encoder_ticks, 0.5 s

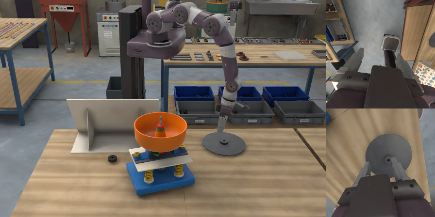R joints 24 68 20 74 -10 27 163, 410 -366 120, -17 -1 -99, -3 100 -1, 62. L joints 18 12 9 108 0 51 -18, 400 301 481, 0 0 -100, 0 -100 0, 94. Torso joints 987. Base. Camera 443 -1801 914, -19 87 -45, 97 22 2
2325,2825,2279,2885,1934,2351,3908,62,2257,2188,2155,3273,2047,2623,1839,94,987,0,0,2048

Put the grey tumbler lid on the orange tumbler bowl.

2270,2935,2254,2784,1945,2368,3880,62,2258,2187,2155,3274,2048,2623,1838,94,987,0,0,2048
